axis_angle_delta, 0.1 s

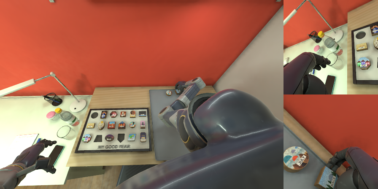R 401 -598 28, 2 -1 -100, 95 -33 3, 43, tips 15 15 125, 24 72 126, 7 74 125, -10 40 66, -22 39 60. L 330 272 186, 0 0 -100, -100 0 0, 96, tips 15 12 123, 21 -106 124, 4 -106 125, -13 -107 122, -28 -104 102. Base. Head -31 52. Camera 97 -38 673, 53 -31 -79, -51 -86 0

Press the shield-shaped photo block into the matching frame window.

right position: 0.0 0.1 2.0; rotation: -0.04 0.03 1.00 0.5; gripper: 2.4; thumb: 0.2 2.8 -0.6; index: -0.1 -0.9 -0.3; middle: -0.1 -1.3 -0.4; ring: 0.0 0.0 -0.2; little: 0.0 0.0 -0.2
left position: 0.0 0.0 0.0
base: 0.0 0.0 0.0
